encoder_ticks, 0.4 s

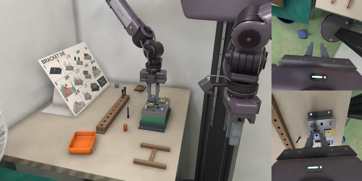R joints 8 82 -100 129 2 -47 -112, 60 -269 102, -1 0 -100, -37 93 1, 24. L joints 86 37 -124 123 -60 -22 111, 299 138 185, 1 0 -100, -86 -50 0, 24. Torso joints 910. Camera 841 251 531, -72 -57 -39, -62 79 -1
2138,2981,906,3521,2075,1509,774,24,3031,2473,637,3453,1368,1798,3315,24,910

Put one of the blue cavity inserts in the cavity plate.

2135,2976,904,3513,2083,1512,770,0,3030,2472,637,3453,1368,1798,3315,24,910
